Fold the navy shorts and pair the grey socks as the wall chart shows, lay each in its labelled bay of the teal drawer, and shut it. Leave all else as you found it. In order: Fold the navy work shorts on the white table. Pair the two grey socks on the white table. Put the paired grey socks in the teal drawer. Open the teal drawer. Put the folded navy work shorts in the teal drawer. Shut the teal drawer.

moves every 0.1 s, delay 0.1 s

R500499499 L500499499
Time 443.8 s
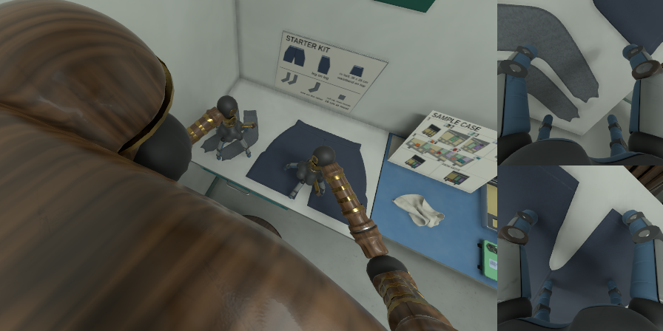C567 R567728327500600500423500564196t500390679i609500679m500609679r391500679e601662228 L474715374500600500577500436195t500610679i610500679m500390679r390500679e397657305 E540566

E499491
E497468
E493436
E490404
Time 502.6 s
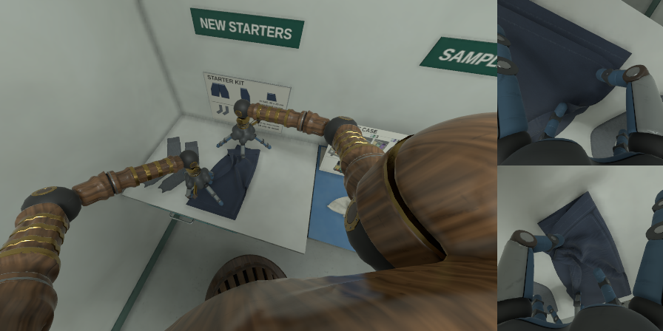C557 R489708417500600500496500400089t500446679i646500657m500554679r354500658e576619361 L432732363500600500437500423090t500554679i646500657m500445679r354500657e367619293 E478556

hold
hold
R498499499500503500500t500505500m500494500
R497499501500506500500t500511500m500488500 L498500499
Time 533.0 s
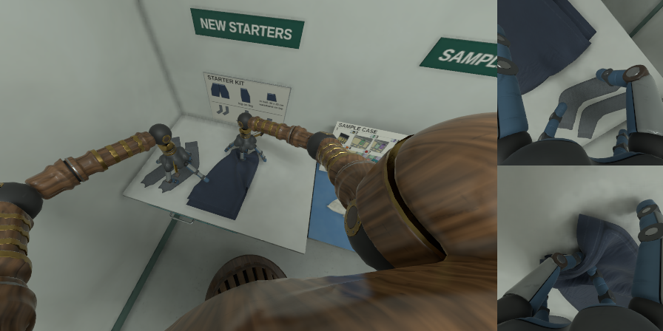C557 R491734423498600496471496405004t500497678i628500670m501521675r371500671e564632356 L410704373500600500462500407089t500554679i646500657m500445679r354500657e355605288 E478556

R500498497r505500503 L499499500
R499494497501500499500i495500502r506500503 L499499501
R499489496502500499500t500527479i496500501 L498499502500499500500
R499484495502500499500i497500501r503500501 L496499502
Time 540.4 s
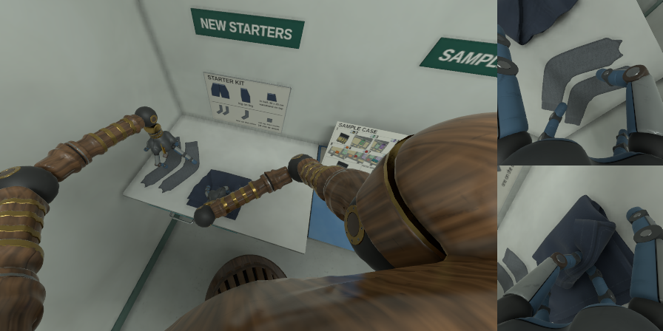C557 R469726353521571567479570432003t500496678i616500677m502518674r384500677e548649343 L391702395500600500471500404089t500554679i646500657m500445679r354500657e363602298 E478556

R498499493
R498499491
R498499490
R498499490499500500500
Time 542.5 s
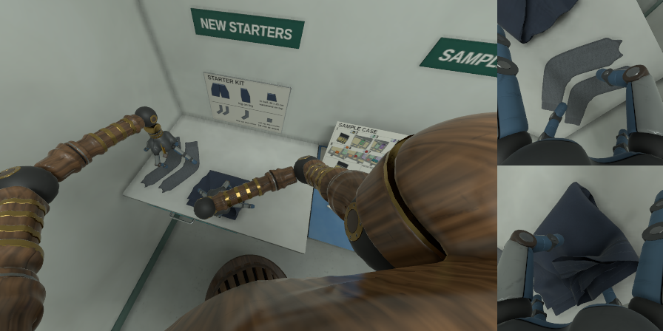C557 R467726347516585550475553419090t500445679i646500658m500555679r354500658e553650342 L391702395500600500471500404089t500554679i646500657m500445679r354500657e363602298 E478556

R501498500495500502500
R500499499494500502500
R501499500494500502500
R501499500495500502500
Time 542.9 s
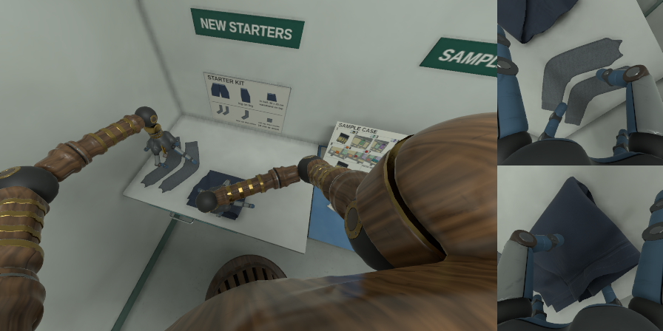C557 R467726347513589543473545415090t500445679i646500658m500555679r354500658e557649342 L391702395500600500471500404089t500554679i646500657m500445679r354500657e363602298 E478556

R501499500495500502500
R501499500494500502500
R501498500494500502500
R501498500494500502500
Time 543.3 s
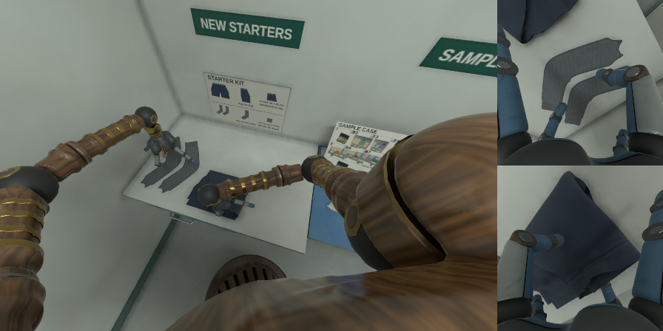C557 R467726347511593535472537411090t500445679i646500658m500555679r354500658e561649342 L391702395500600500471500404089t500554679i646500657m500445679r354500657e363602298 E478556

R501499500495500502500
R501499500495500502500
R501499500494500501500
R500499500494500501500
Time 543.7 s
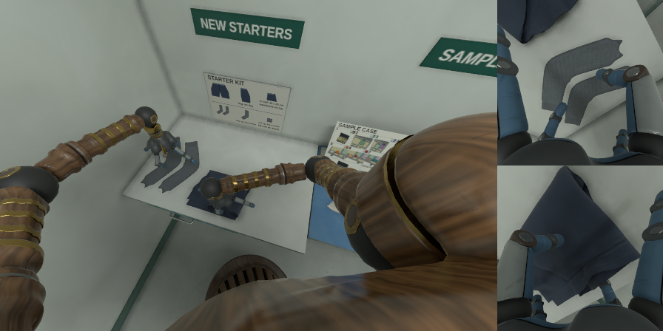C557 R467725347508596527471529409090t500445679i646500658m500555679r354500658e564649342 L391702395500600500471500404089t500554679i646500657m500445679r354500657e363602298 E478556

R500499500495500502500
R501499500495500502500
R501499500494500502500
R501499500494500502500
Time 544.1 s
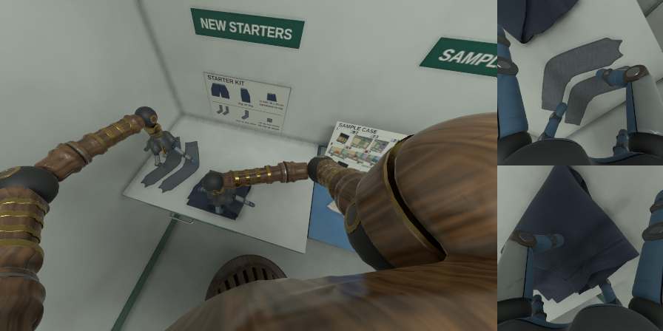C557 R467725347506598519471520406090t500445679i646500658m500555679r354500658e566649341 L391702395500600500471500404089t500554679i646500657m500445679r354500657e363602298 E478556

R501499500495501502500
R501499500495501502500
R501499499494500502500
R501499500494500502500
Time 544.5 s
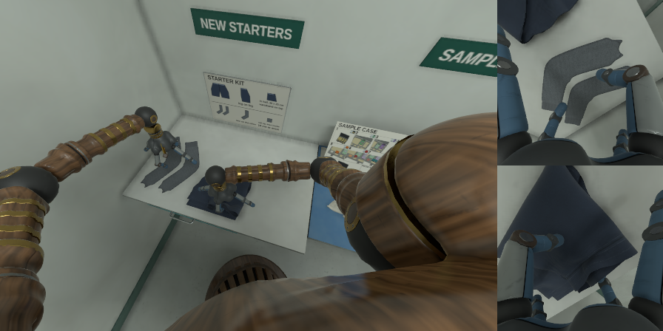C557 R467725347503599511470511405090t500445679i646500658m500555679r354500658e568649341 L391702395500600500471500404089t500554679i646500657m500445679r354500657e363602298 E478556

R500499500495500502500
R500499500495500502500
R501499500495500502500
R501499499496500501500
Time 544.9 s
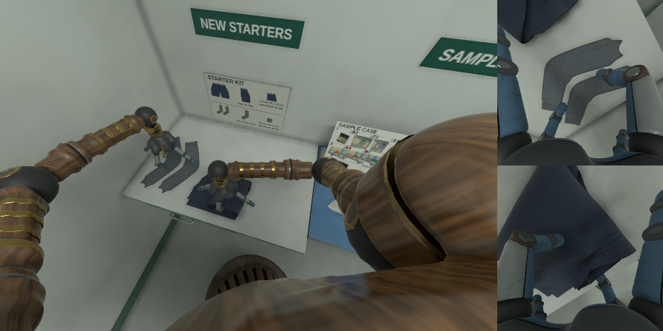C557 R467725347500600502470502405090t500445679i646500658m500555679r354500658e570649340 L391702395500600500471500404089t500554679i646500657m500445679r354500657e363602298 E478556

hold
hold
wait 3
R500500497 L500500499501501500500t500497500m500502500
R499501495 L500501499t500491500m500508500
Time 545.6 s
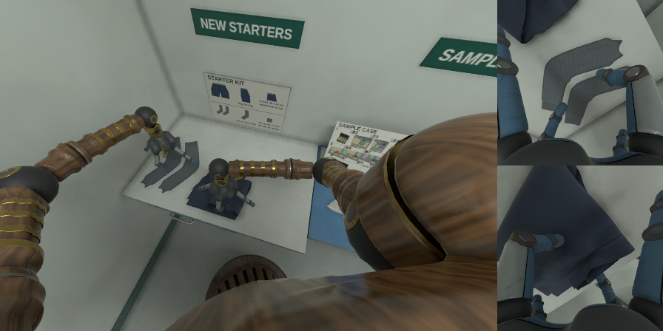C557 R467725347500600500470500405090t500445679i646500658m500555679r354500658e571649340 L391702395500600500471500404089t500554679i646500657m500445679r354500657e363602298 E478556

R498501492 L500502498500502500500t500487500m500512500
R498500490 L500503498500504500500t500487500m500512500
R497500488 L500504498500504500500t500487500m500512500
R497501486 L500505498500504500500t500494500m500512500
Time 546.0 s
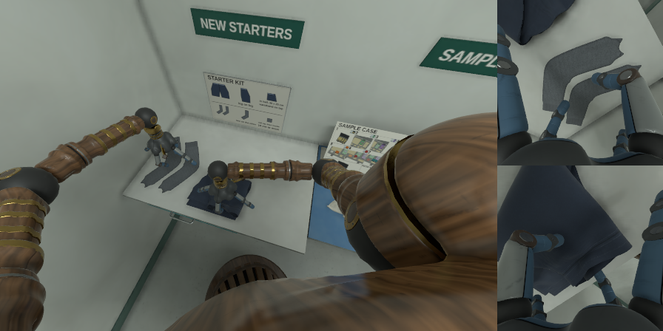C557 R466726344500600500470500405090t500445679i646500658m500555679r354500658e570650339 L391703395500600500467500406066t500541679i646500657m500456679r354500657e363603298 E478556

R497501486501499500500 L500505499500505500500t500494500m500506500
R497500487 L500505499500505501500t500499500
R497498489500501500500 L500505498500505501500t500494498i499500501m500506497r501500501
R497497489500503500500 L500505498500505500500t500499500i499500500m500503500r501500500
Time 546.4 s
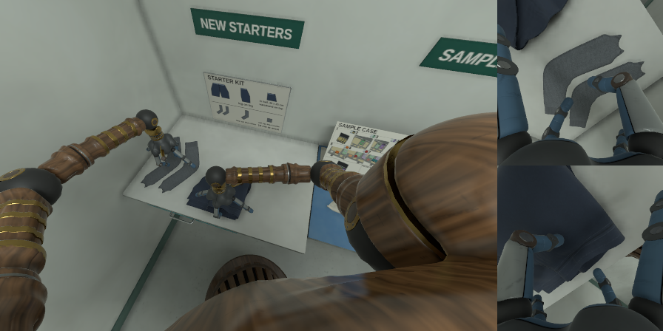C557 R464726339500600501471501404090t500445679i646500658m500555679r354500658e569651338 L391705395500600500461500408048t500533679i646500657m500466679r354500657e364604298 E478556

R497494489500504500500 L500505499501505500500t500497499m500505499
R497490489500505500500 L500505499501505500500t500494498i497500503m500508497r503500503
R498487491500506500500 L500505498500505500500t500501500i505500496m500499500r495500496
R499485493500506500500 L500505498500505500500i505500496m500496502r495500496
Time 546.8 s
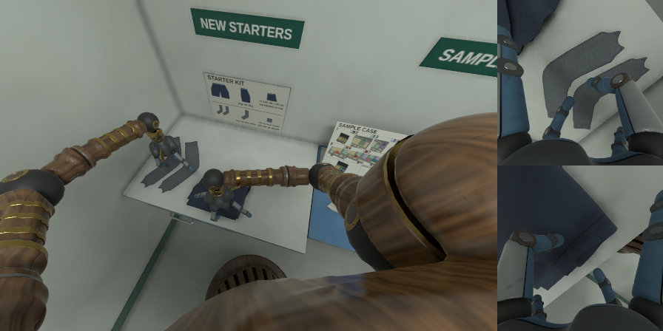C557 R463724335500600501466501406090t500445679i646500658m500555679r354500658e567653336 L390708394500600500454500411040t500530678i641500662m500470678r359500662e364606298 E478556

R499485495500508500500 L500505499500505500500
R499486496500510499500 L500505499500505500500r498500498e505500504
R499486497500511499500 L500505498500505500500i501500499r499500499
R499485498500512500500 L500504499501505500500
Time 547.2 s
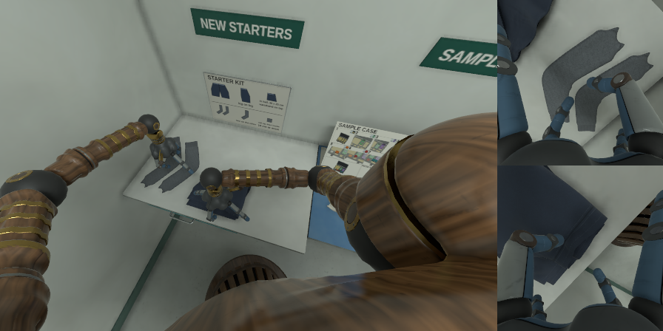C557 R462717332500600501453501412090t500445679i646500658m500555679r354500658e566655334 L390711394500600500446500416043t500531678i645500658m500468679r355500658e365606298 E478556

R499483498500512500500e496499502 L500505499501504500500
R499483498500512500500e495492511 L500505498500504500500
R499485500500511500500e495491512 L500504498500504500500
R499488499500508500500e496493510 L500503499500504500500
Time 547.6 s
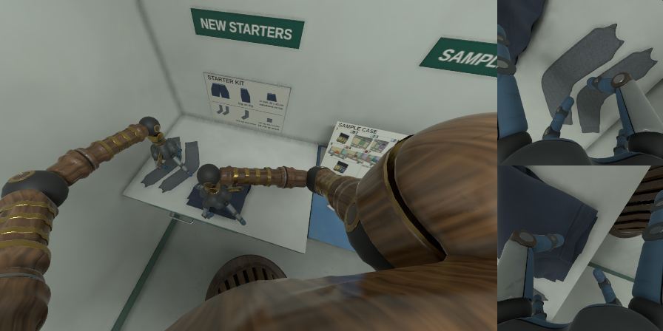C557 R461710332500600501437501422090t500445679i646500658m500555679r354500658e564655335 L390714394500600500441500420043t500531679i646500658m500468679r354500658e366607298 E478556

R499490499500506500500e496493510 L500502499500503500500
R500492499500504500500e497493509 L501501499
R500496499500502500500e498495506
hold
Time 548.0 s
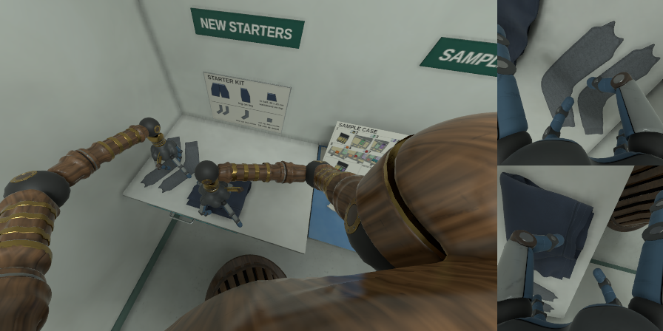C557 R461706332500600501430501429090t500445679i646500658m500555679r354500658e563652339 L389715394500600500437500422043t500531679i646500658m500468679r354500658e366608298 E478556

hold
hold
B502502498
B507510490
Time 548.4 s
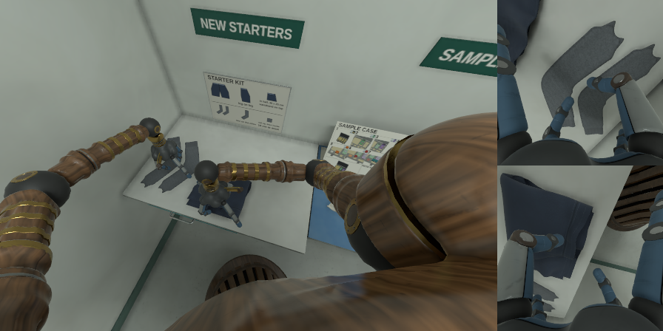C557 R461706332500600501429501429090t500445679i646500658m500555679r354500658e563651339 L389715394500600500437500422043t500531679i646500658m500468679r354500658e366608298 E478556

R500499500 L500500499 B514520480
L498501500500501500500 B521530470
B527538462
L498501499500500500500 B532545455
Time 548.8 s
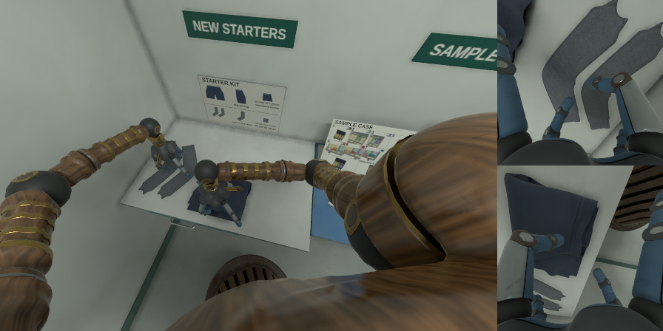C557 R459705332500600501429500429090t500445679i646500658m500555679r354500658e562651340 L388715395500600500437500423043t500531679i646500658m500468679r354500658e366608297 E478556

B535548451
B537550448
L501498499 B537549448
B535547451
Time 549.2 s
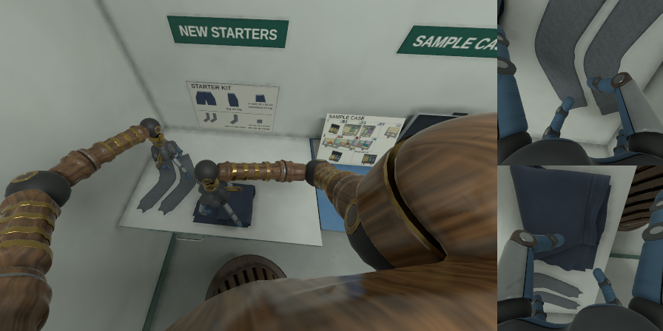C557 R461705332500600501429501429090t500445679i646500658m500555679r354500658e564651340 L390715394500600500437500423043t500531679i646500658m500468679r354500658e368608295 E478556

B531543456
B527537462
B521529470
B513519480
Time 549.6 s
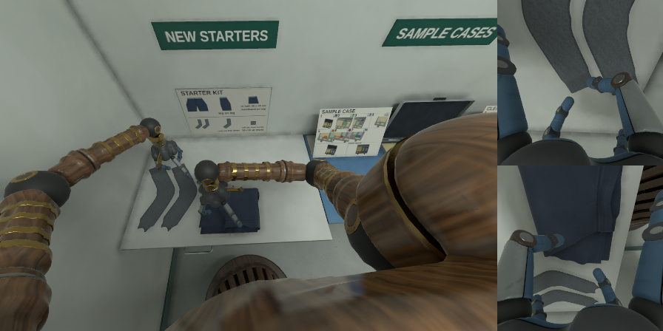C557 R461705331501600501429501429090t500445679i646500658m500555679r354500658e565651339 L390716394500600500437500423043t500531679i646500658m500468679r354500658e368608296 E478556

B506509490
hold
hold
hold
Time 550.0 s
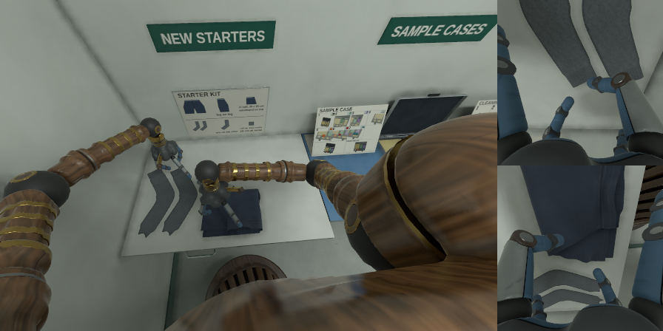C557 R461705331500600501429501429090t500445679i646500658m500555679r354500658e564651339 L390715394500600500437500423044t500531679i646500658m500468679r354500658e366608298 E478556

hold
hold
hold
hold
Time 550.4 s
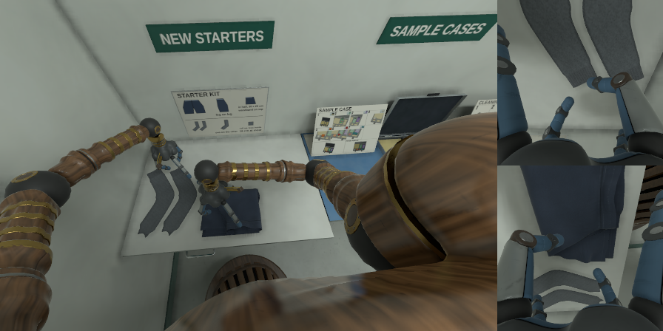C557 R461705332500600501429501429090t500445679i646500658m500555679r354500658e563651339 L389715394500600500437500423044t500531679i646500658m500468679r354500658e366608298 E478556

hold
hold
hold
E513500
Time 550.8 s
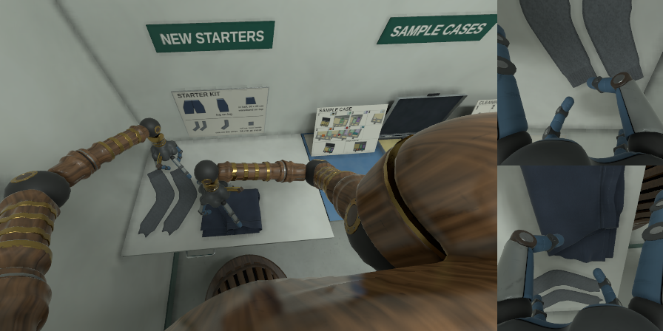C557 R461705332500600501429501429090t500445679i646500658m500555679r354500658e563651339 L389715394500600500437500423044t500531679i646500658m500468679r354500658e366608298 E478556

E539502
E571504
E595506
E602506
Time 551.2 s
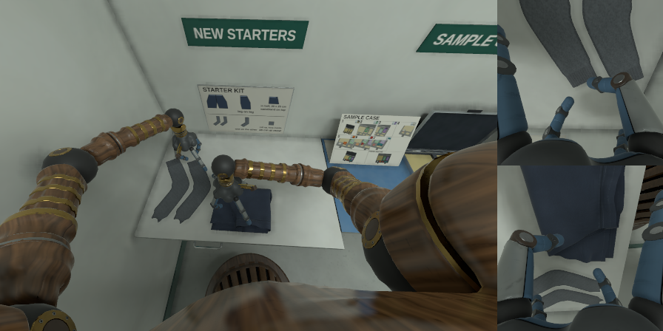C557 R480705337500600501417501444090t500445679i646500658m500555679r354500658e582651325 L422715411500600500423500436044t500531679i646500658m500468679r354500658e381608322 E489557

E587506
E556504
hold
hold
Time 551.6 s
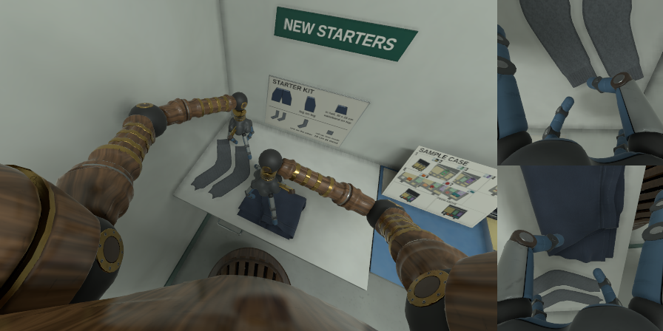C558 R515705336501600500403501474090t500445679i646500658m500555679r354500658e607651292 L484715426500600500406500465044t500531679i646500658m500468679r354500658e416607355 E508558

hold
hold
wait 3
Le504511496
Le504521492
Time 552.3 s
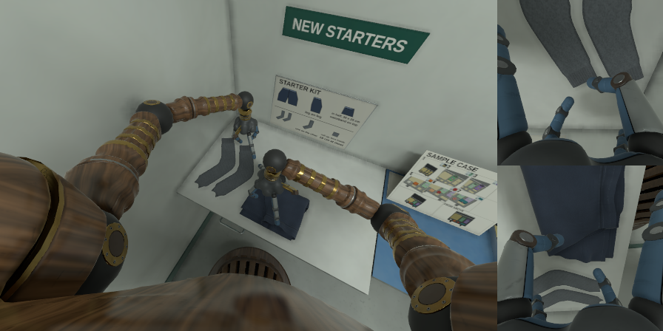C559 R518705336501600500403501478090t500445679i646500658m500555679r354500658e609651288 L491715426500600500405500468044t500531679i646500658m500468679r354500658e420607358 E510558

Le505524490
Le506524490
Le507523490
Le509522490
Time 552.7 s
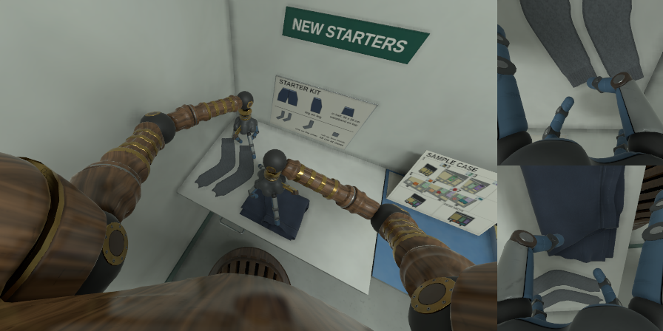C559 R518705336501600500403501478090t500445679i646500658m500555679r354500658e609651288 L491715426500600500405500468044t500531679i646500658m500468679r354500658e420617353 E510558

Le510520490
Le511520490
Le512519490
Le513518490
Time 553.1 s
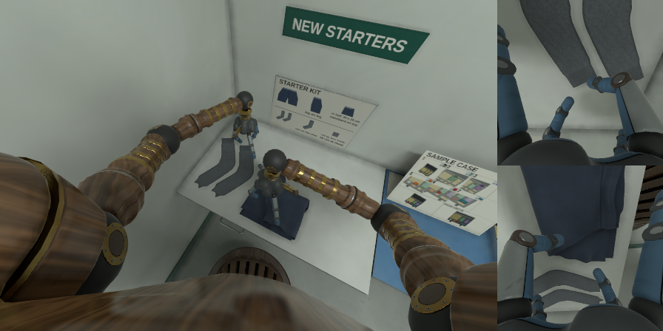C559 R518705336501600500403501478090t500445679i646500658m500555679r354500658e609651288 L491715426501600500405500468044t500531679i646500658m500468679r354500658e423626349 E510558

Le514517490
Le515515491
L500499499
hold
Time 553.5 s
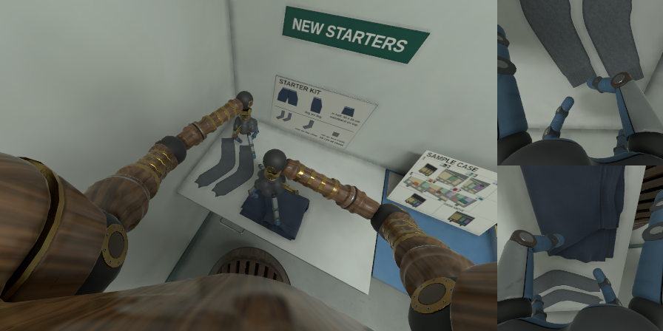C559 R518705336501600500403501478090t500445679i646500658m500555679r354500658e609651288 L491715426501600500405500468044t500531679i646500658m500468679r354500658e427634344 E510558

hold
hold
L503499499 B500500502
L509499500500501500500 B499500505
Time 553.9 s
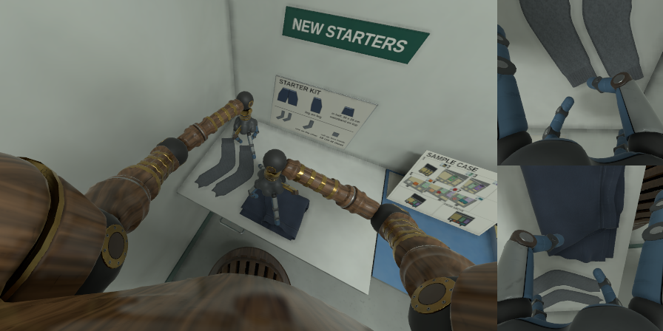C559 R518705336501600500403501478090t500445679i646500658m500555679r354500658e609651288 L491715426500600500405500468044t500531679i646500658m500468679r354500658e427635343 E510558

L515499501500502500500 B498500510
L520499502500503500500 B497500514
L524498502501504500500 B496500517
L527498502501504500500 B496500518
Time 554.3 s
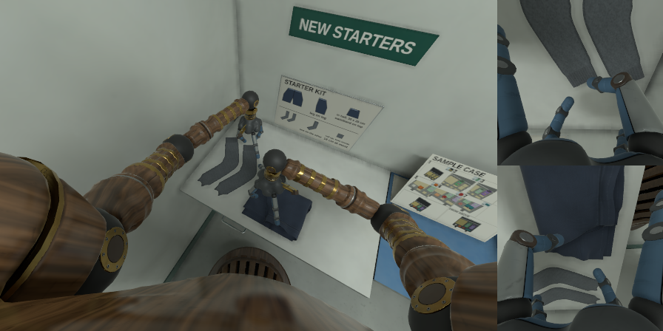C559 R518705336501600500403501478090t500445679i646500658m500555679r354500658e609651288 L497715427500600500404500471044t500531679i646500658m500468679r354500658e433633345 E510558

L527499501500503500500 B496500519
L526499501500503500500 B496500518
L523499500501504499500 B496500517
L519498499501503499500 B497500514
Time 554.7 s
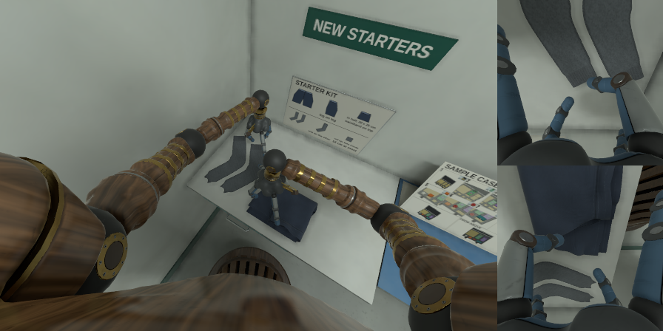C559 R518705336501600500403501478090t500445679i646500658m500555679r354500658e609651287 L511715429500600500403500477044t500531679i646500658m500468679r354500658e445629349 E510558

L512498499 B498500509
L506499499500501500500 B499500504
hold
L500499499
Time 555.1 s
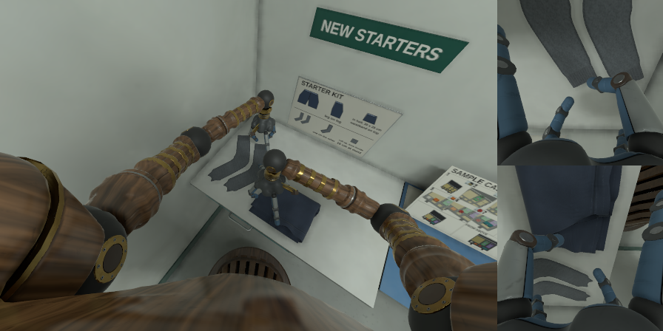C559 R518705336501600500403501478090t500445679i646500658m500555679r354500658e609651288 L515715429500600500402500479044t500531679i646500658m500468679r354500658e449627349 E510558

hold
hold
hold
Le503494504
Le501488507
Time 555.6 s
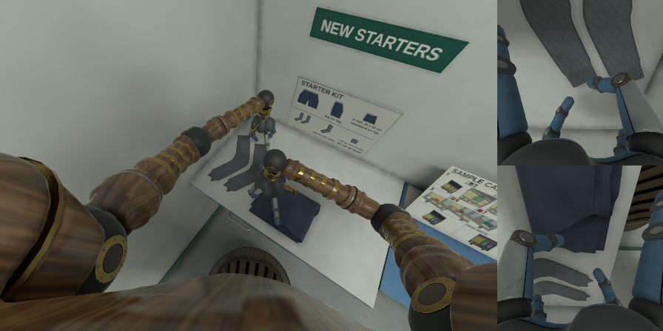C559 R518705336501600500403501478090t500445679i646500658m500555679r354500658e609651288 L515715429500600500402500479044t500531679i646500658m500468679r354500658e449627349 E510558

L500498499e500484510
Le500482510
Le500482510
Le502482509
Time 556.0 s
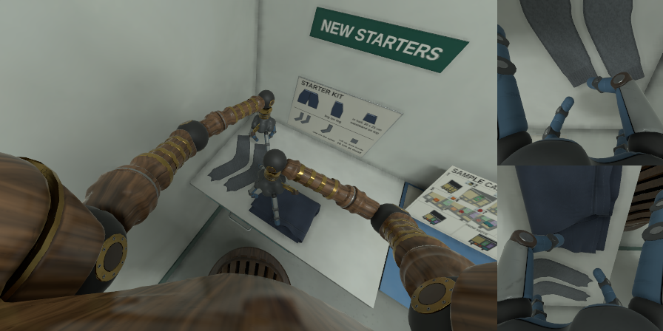C559 R518705336501600500403501478090t500445679i646500658m500555679r354500658e609651288 L516715429500600500402500479044t500531679i646500658m500468679r354500658e447622352 E510558

Le503482508
Le504482508
L499499498e505482508
Le507483507
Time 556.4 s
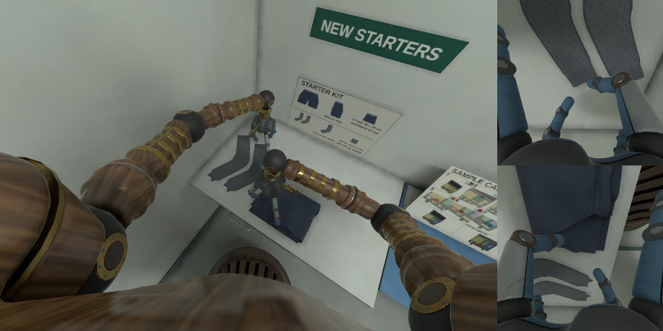C559 R518705336501600500403501478090t500445679i646500658m500555679r354500658e609651288 L515715429500600500402500479044t500531679i646500658m500468679r354500658e445614356 E510558

Le508483506
Le509483506
Le510484505
Le511485504
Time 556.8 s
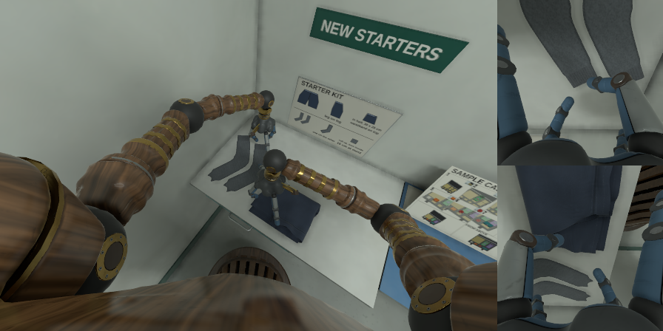C559 R518705336501600500403501478090t500445679i646500658m500555679r354500658e609651288 L515715429500600500402500479044t500531679i646500658m500468679r354500658e446606359 E510558

Le512485504
Le513485503
Le513487502
Le515488502
